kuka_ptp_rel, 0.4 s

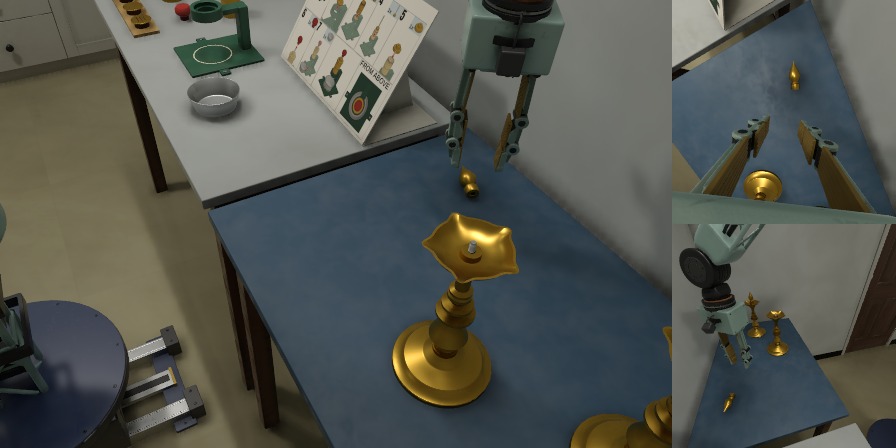R joints -66 60 70 -1 51 101, 425 884 168, 0 -2 -100, 56 83 -1, 58. Torso joints 235. Camera 970 332 730, -63 34 -70, 46 89 2

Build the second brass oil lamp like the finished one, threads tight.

PTP_REL {A1 -3.57, A2 5.07, A3 -4.89, A4 0.51, A5 -0.11, A6 -5.10}
